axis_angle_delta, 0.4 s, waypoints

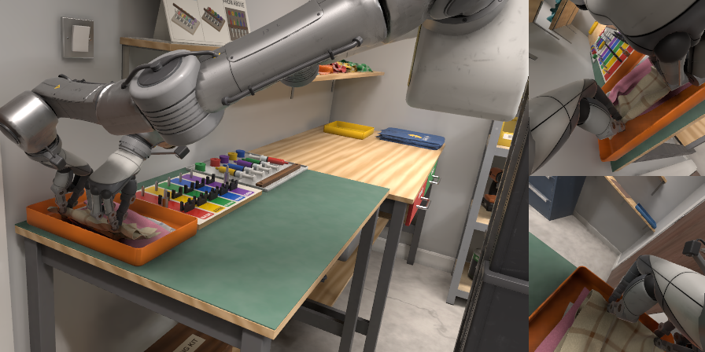R 604 288 53, 11 0 -99, 0 100 0, 0, tips 15 31 134, 20 43 131, 7 49 68, -11 47 60. L 745 269 51, 22 0 -97, 0 100 0, 0, tips 17 -40 135, 18 -55 135, 7 -48 68, -11 -46 60. Base. Camera 11 885 434, 40 -87 -29, -89 -45 11

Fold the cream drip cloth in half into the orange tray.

right position: -0.1 -0.6 0.9; rotation: 0.98 0.20 0.00 1.7; thumb: 0.3 2.9 -1.0; index: 0.3 -1.7 -1.0; middle: 0.0 -0.1 0.1; ring: 0.0 0.0 0.0
left position: 0.0 -0.5 0.9; gripper: 0.0; thumb: 0.4 -3.0 -1.3; index: 0.6 3.0 -1.6; middle: 0.0 0.0 0.0; ring: 0.0 0.1 0.1
base: 0.0 0.0 0.0
